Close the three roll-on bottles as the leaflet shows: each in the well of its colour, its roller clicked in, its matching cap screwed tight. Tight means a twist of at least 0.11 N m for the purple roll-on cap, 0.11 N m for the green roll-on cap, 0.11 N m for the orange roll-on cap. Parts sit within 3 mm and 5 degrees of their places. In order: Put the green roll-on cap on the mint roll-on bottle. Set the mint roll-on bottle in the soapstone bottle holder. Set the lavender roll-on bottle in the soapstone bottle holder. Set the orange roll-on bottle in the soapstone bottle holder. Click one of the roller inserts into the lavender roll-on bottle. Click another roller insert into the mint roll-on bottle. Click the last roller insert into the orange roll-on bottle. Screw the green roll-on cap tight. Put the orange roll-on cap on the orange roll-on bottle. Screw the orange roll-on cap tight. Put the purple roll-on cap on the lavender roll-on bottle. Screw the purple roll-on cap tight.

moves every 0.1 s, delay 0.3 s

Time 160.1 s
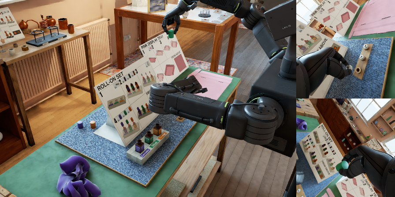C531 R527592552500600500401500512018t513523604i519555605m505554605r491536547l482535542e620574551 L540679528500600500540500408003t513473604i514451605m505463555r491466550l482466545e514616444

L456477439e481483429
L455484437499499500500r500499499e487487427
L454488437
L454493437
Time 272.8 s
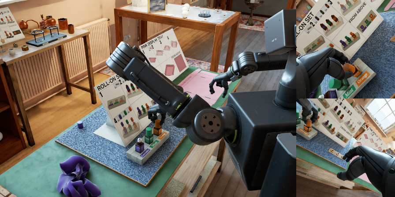C531 R580650511500600500427500568041t512512605i520566606m506567606r492534555l482533550e671598484 L511674490500600500571500429019t513478605i520447606m505446605r491466555l482467549e484580439

L501499498501545500500t501480493i498512496m500510496r500500498e486499470
L501499498501545500500t501478492i498513495m500511495r500500498l500500498
L501499499500546500500r500500498l500500498
L501499499500546500500i498512496r500500498
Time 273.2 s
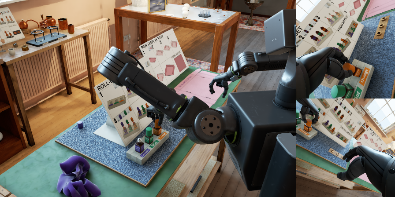C531 R579650511500600500427500568041t512512605i520566606m506567606r492534555l482533550e671598484 L511674490500600499536500407018t513477605i520447606m505446605r492466552l483467547e478581431

L500499499500546500500r500500498l500499498
L500499499500545500500
L500499499500545500500
L500499499500545500500r500499498l500499499
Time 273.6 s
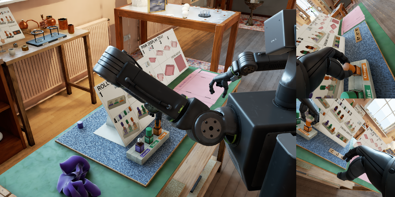C531 R579650511500600500427500568041t512512605i520566606m506567606r492534555l482533550e671598484 L512674490500600500481500402018t513477604i520447605m506446605r492466550l482467545e477578424

L501499499500545500500
L501499499500545500500e508506522
L501499499500545500500e501514518
L500499498499545500500e497520516
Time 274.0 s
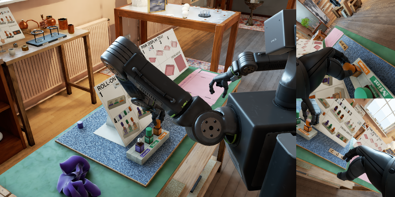C531 R579650511500600500427500568041t512512605i520566606m506567606r492534555l482533550e671598484 L511674490500600501432500426018t513477604i521447606m506446605r492466548l482466543e482573429

L500499498499544500500t501481494i498511497m499509497r500499500
L500499499499538500500t500492498i499504499m500504499e501518518
L501499499500529500500t500501500i500499500m500499500r500501500
L501500499500513500500r500501500e496512503
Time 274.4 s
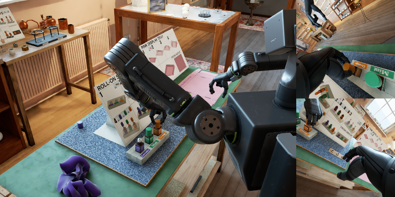C531 R579650511500600500427500568041t512512605i520566606m506567606r492534555l482533550e671598484 L511674490500600501404500473018t513477604i521447606m506446605r492465547l482465543e483576435

L501499499500497500500t500502500i500498500m500498500
L501499499500475500500t500502500i500498500m500498500
L501499499500457500500t500504500i500495500m500496500
L501499499500445500500t500508500i500490500m500491500r500501502l501502502
